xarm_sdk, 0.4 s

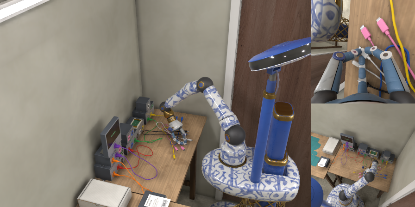R 365 -155 856, -54 38 -75, 62 -42 -66, 13, tips 0 -13 146, 15 4 147, -14 4 147. Base. Camera 140 1453 2189, 20 -82 -54, -98 -21 -4
arm.set_servo_cartesian([365.2, -155.2, 856.4, -138.8, -0.7, 55.2])
arm.set_gripper_position(75)
arm.move_thumb(0.0, -12.9, 146.4)
arm.move_index(14.7, 4.1, 147.2)
arm.move_middle(-14.0, 4.2, 146.9)
base.move(0.0, 0.0, 0.0)

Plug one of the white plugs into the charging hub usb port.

arm.set_servo_cartesian([365.5, -155.9, 857.7, -138.8, -0.7, 55.2])
arm.set_gripper_position(58)
arm.move_thumb(0.0, -13.1, 146.5)
arm.move_index(6.2, 11.0, 145.1)
arm.move_middle(-7.0, 11.2, 145.7)
base.move(0.1, 0.0, 0.0)
